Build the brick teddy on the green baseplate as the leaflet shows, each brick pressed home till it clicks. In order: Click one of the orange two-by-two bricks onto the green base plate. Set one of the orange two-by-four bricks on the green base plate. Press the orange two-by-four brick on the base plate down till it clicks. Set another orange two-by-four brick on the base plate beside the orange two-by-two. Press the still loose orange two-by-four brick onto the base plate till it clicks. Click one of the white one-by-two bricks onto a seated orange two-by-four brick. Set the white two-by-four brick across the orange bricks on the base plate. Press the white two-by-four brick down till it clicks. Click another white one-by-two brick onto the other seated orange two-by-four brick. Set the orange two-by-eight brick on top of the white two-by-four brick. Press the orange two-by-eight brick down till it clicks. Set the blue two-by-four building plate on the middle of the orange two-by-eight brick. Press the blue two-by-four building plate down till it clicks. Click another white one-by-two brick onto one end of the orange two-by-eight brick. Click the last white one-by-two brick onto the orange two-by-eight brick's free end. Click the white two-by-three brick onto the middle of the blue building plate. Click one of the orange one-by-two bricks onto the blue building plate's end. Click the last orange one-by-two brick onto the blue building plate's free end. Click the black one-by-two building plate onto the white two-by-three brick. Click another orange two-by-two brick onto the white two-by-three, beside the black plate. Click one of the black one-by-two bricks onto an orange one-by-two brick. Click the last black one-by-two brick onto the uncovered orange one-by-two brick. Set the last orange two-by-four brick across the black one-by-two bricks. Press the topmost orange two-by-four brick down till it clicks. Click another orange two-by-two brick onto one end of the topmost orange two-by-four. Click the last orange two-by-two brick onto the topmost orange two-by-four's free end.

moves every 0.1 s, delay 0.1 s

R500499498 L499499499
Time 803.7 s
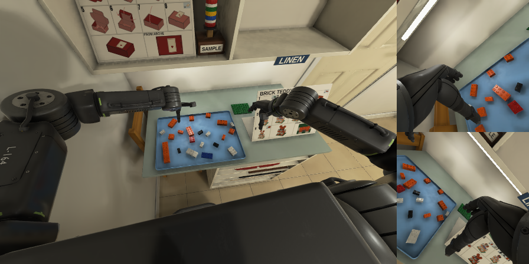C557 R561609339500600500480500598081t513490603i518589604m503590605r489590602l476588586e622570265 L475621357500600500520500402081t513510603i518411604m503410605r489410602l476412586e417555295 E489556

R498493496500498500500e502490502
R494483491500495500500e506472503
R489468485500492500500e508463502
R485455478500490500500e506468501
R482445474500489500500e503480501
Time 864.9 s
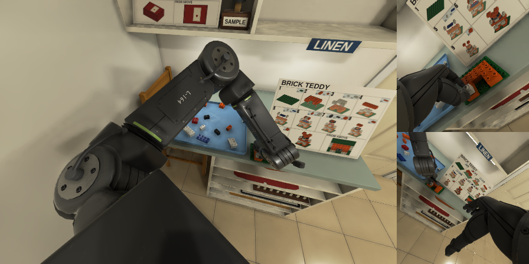C549 R595561243500600500534500594081t513490603i518589604m503590605r489590602l476588586e600537149 L567623324501600505477505403002t512469604i513448605m505462553r491465547l482465543e509535329 E543549

L499507501
hold
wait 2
Lt503478490i504523490
L499501500t501492498i501508498
L498499500t500501500i501500500
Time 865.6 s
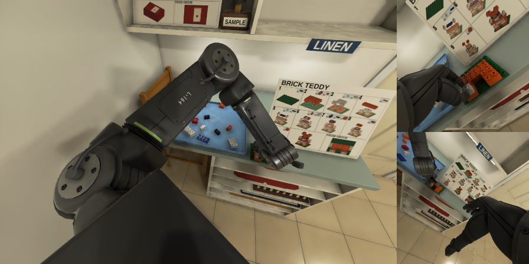C549 R595561243500600500534499594081t513490603i518589604m503590605r489590602l476588586e600537150 L567624324502600505477506403002t512469604i513448605m505462553r491465547l482465543e509536330 E543549

L498498500i500499500
L498497500t500501500i500498500
L499493500t500502500i500498500
L498488500t500507500i500495500m500500501r500500501l500501501
L493480503t501513500i500489500m500501505r500502503
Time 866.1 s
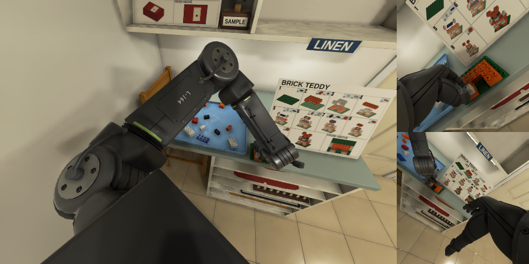C549 R595561243500600500534500594081t513490603i518589604m503590605r489590602l476588586e600537149 L567623324501600505477505403007t512472604i513444605m505462553r491465547l482465543e508535329 E543549

L485475507500501500500t501514500i500489500m500500505r500501505l501502504
L469477516500504500500i500494500m500500505l500501503
L453484524499509500500m500500504r500500502l501501505
L441491530499513500500m500501504r500500502
L436496532498515501500
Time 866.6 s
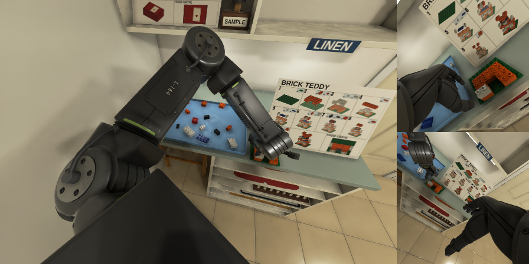C549 R595561243500600500534500594081t513490603i518589604m503590605r489590602l476588586e600537149 L559615329502600505473505404027t513487604i513433605m505463560r491466552l482467547e497529334 E543549

L435499532499516501500r500500502
L436500532499517501500r500500502l500500501
L436500531499518501500
L436500532498518501500
L436500531498518501500
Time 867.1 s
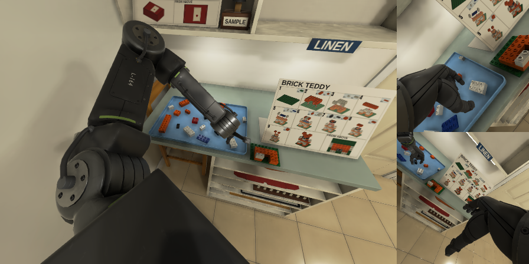C549 R595561243500600501534500594081t513490603i518589604m503590605r489590602l476588586e600537149 L533614342502600503451503413027t513488604i513434605m505464562r491466555l482467550e460529342 E543549

L436500532499517501500
L436500532499517501500
L436501532500516501500
L437501532500515501500
L440503530500513501500
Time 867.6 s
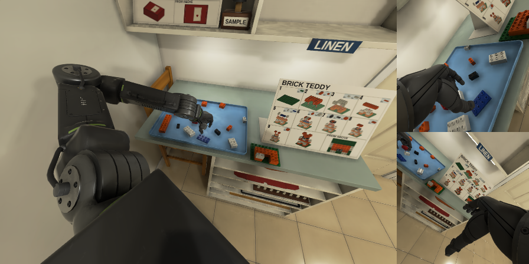C549 R595561243500600500534500594081t513490603i518589604m503590605r489590602l476588586e601537149 L506614356501600500431501428027t513488604i513434605m505464562r491466555l482467550e417550329 E543549

L453509523500509501500
L468513515
L483512507
hold
hold
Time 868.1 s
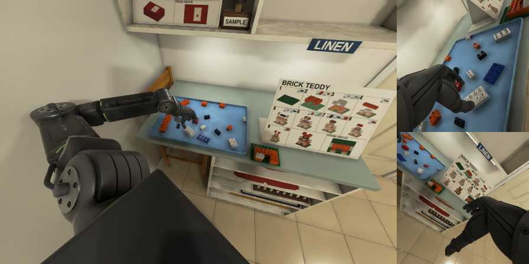C549 R595561243500600500534500594081t513490603i518589604m503590605r489590602l476588586e601537149 L488618365501600499422500437027t513488604i513434605m505464562r491466555l482467550e405565315 E543549

hold
hold
L500505499
L500516499
L500525499
L500529499
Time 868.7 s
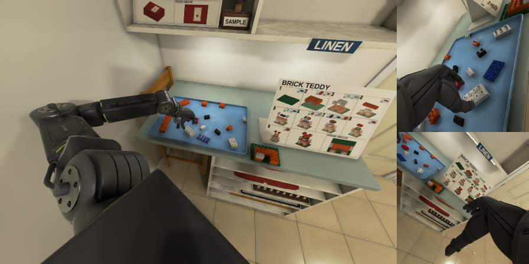C549 R595561243500600500534500594081t513490603i518589604m503590605r489590602l476588586e601536149 L488620365500600500422500437027t513488604i513434605m505464562r491466555l482467550e405565315 E543549

L500523499
L499514499
hold
hold
hold
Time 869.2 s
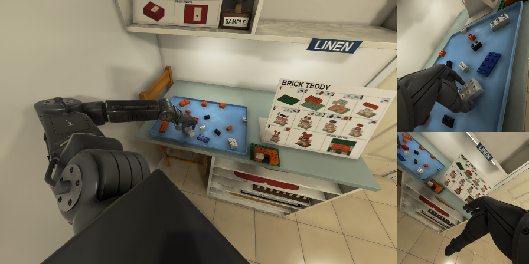C549 R595561243500600500534500594081t513490603i518589604m503590605r489590602l476588586e601537149 L488629365500600500422500437027t513488604i513434605m505464562r491466555l482467550e406562317 E543549

Lt500497500i500503500
L500500499t500495500i500505500
Lt500495500
L500501499t500496500i500505500
Lt500496500i500505500
Li500505500
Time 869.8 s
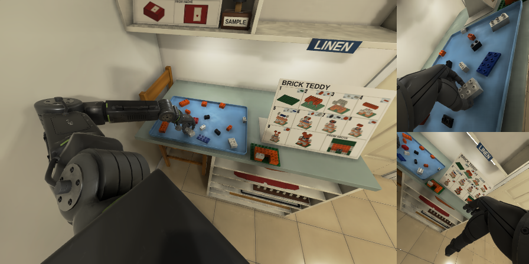C549 R595561243500600500534500594081t513490603i518589604m503590605r489590602l476588586e601537149 L488629365500600500422500437019t513483604i513440605m505464562r491466555l482467550e407562317 E543549

L499496500t500501500i500501500
L499484500t500489498i501512497m500500499r500500499l500500499
L502471498500499500500t502476493i503524491m500500497r500500497l501500498
L517461493500496500500t503468488i505530486
L533461487500493500500i505529487m500500497r500500498l501500498
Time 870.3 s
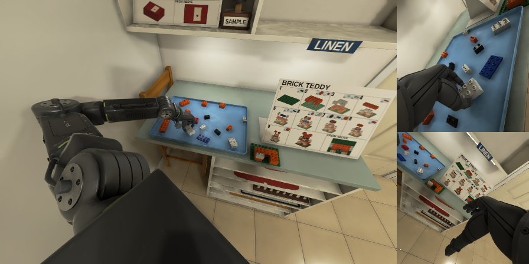C549 R595561243500600500534500594081t513490603i518589604m503590605r489590602l476588586e601537149 L488623365500600500423500436016t513481604i512443605m505464560r491466553l482467549e406563316 E543549

L550470481500490501500t503468488i505530487m500500497r500500498l501500498
L560482477500488501500r500500498
L565492475500487500500m500500497r500500498l500500498
L567496474500486499500
L567498473500485499500i503530486m500500498r500500498l500500498
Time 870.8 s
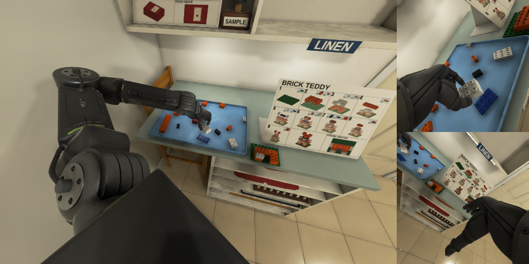C549 R595561243500600500534500594081t513490603i518589604m503590605r489590602l476588586e601536149 L510614357499600500433499425015t511481604i515443605m505464556r492466550l483467546e420548331 E543549

L567498473500485499500
L567498474500485499500m500499498r500499498l500499498
L567498474500485499500
L567498474500485499500
L567498473500485499500
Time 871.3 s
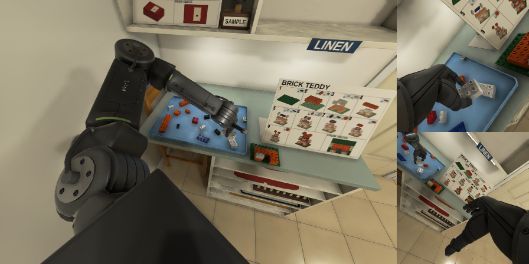C549 R595561243500600500534500594081t513490603i518589604m503590605r489590602l476588586e600537149 L538613347499600500451499413016t511481604i513443605m505463553r492465548l482466543e456537343 E543549

L567498473500486499500
L567498473501487499500r500499499l500499500
L566499474501489499500
L562501475500491499500
L548506481500494499500
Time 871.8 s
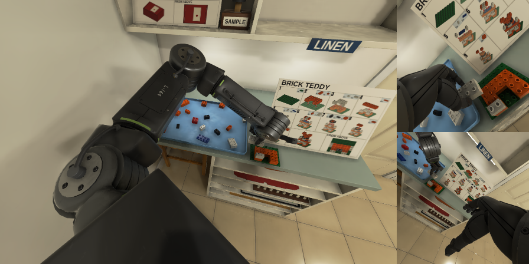C549 R595561243500600500534500594081t513490603i518589604m503590605r489590602l476588586e600537149 L567613336499600500469500405016t511481604i513443605m505463553r492464547l482466543e491539340 E543549

L532511487
L515510494
L505506498
hold
hold
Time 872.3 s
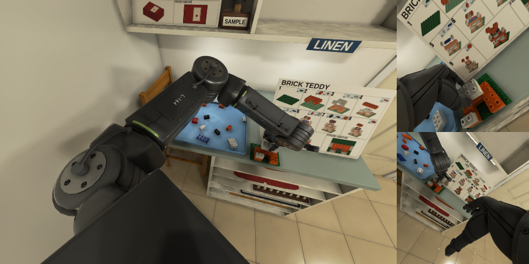C549 R595561243500600500534500594081t513490603i518589604m503590605r489590602l476588586e600537149 L578616331500600500473500404016t511481604i513443605m505463553r492464547l482465543e505544333 E543549

hold
L498506502500497499500e503499498
L498512503499494498500e508499495
L498516502499494498500e509498494
L499514501e509499494
L499511500e507498495
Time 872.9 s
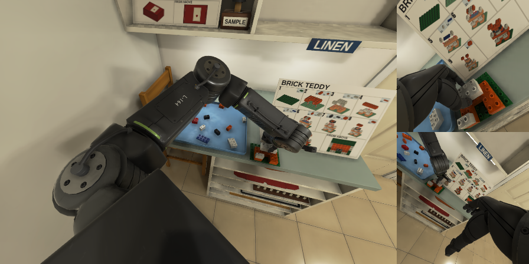C549 R595561243500600500534500594081t513490603i518589604m503590605r489590602l476588586e600537149 L578620332502600499478500402016t511481604i513443605m505463553r492464547l482465543e506544332 E543549

L499508500e505497496
L498505500e504498497
hold
hold
hold
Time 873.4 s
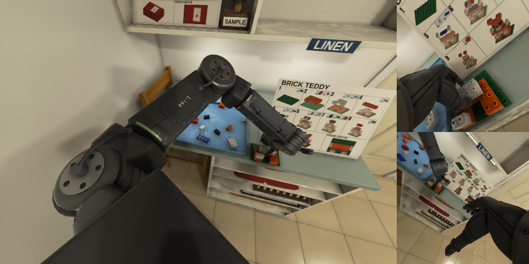C549 R595561243500600500534500594081t513490603i518589604m503590605r489590602l476588586e600537149 L578623332502600499479500402016t511481604i513443605m505463553r492464547l482465543e508543331 E543549

Lt502483496i502516495
L499500500t500499500i500500501
Lt500501500i500499500
L499499500t500501500i500499500
L499494500t500502500i500499500
L498488500t500502500i500498500
L498484499t501508500i500492500m500501503r500500502l500500501
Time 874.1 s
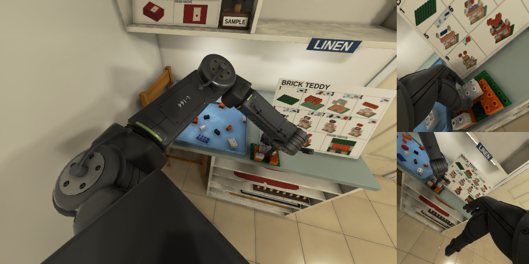C549 R595561243500600500534500594081t513490603i518589604m503590605r489590602l476588586e600537149 L578622332502600499479500402020t510484604i513440606m505463553r492464547l482465543e508542331 E543549

L497485496500501500500t502505500i500493500m500500505r500501503l500501504
L495490489500503501500i500496500m500500505r500502504
L494494483501505501500t501500500m500500505r500501505l500501502
L493499482501506501500m500500504l500500501
L494502484501505501500m500500503r500500503l500500501
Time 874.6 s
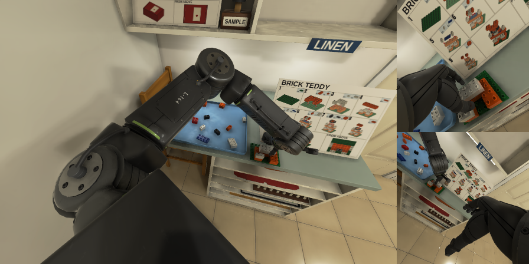C549 R595561243500600500534500594081t513490603i518589604m503590605r489590602l476588586e600537149 L577618329501600500475500403028t512489605i513433606m505463560r492466553l482467547e507539331 E543549

L496506490500503501500t500499500
L498509495r500500502l501500501e504503498
L499510499r500500501l501501502e504504498
L499509500
L498511500
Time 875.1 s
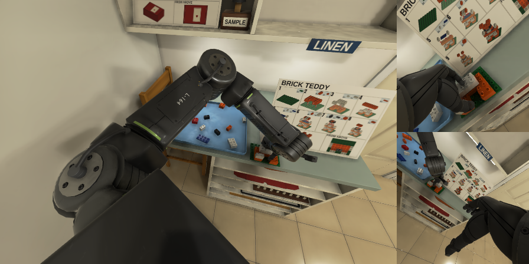C549 R595561243500600500534500594081t513490603i518589604m503590605r489590602l476588586e600537149 L576620326501600501472501404028t512488605i513433605m505463562r492466555l482467549e508540331 E543549

L498514500
L498516501
L498517500
hold
hold
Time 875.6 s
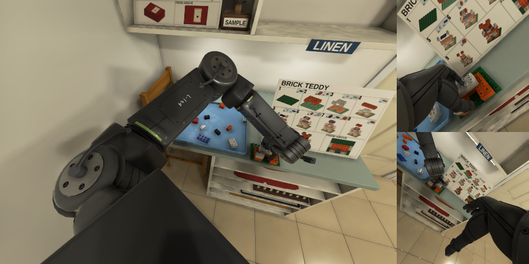C549 R595561243500600501534499594081t513490603i518589604m503590605r489590602l476588586e601537150 L577621326502600503472503404028t512488605i512434605m505463562r492466555l482468550e510541331 E543549

hold
L498510501
L498505500
L498500500i501500502
L497496500
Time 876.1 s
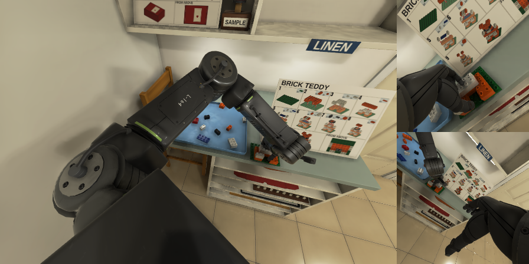C549 R595561243500600501534499594081t513490603i518589604m503590605r489590602l476588586e601536150 L576621326502600503472503404028t512488605i512433605m505463562r492466555l482468550e509541331 E543549

L498492500i501500501
L497487500e497489500
L494479502e495480499
L487474506499501500500i499500499e489471500
L473478517500504500500e472473510
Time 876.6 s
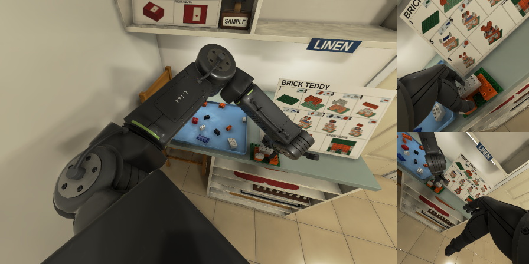C549 R595561243500600500534500594081t513490603i518589604m503590605r489590602l476588586e600537149 L575616326500600500472500404028t512488605i513434606m505463562r492466555l482468550e507537331 E543549

L458486527500508500500e454480520
L447495535500510500500e439493527
L443499537499512500500e431500527
L443501537499513500500e422513526
L443502537500514501500e416525522
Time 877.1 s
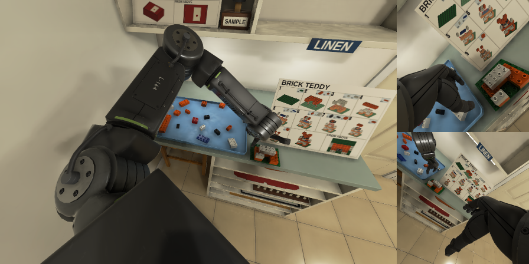C549 R595561243500600500534500594081t513490603i518589604m503590605r489590602l476588586e600537149 L557612338501600500460500408028t512488605i512434605m505463562r492466555l482468550e488530338 E543549

L443503537500514501500e412535515
L443503538500514500500e413533505
L443503538500514500500e415532496
L442503538501514500500e419526487
L442503537501513500500e427521481
